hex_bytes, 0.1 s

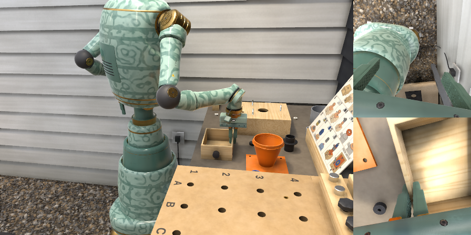R 220 630 1209, 0 100 1, -98 0 21, 6. L -298 666 1727, 11 99 -5, 55 -1 84, 110. Base. Camera 1395, -1 39 92, 100 4 0

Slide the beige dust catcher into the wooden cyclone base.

7C982977B7FC800863FFF800800800800800800000800800800
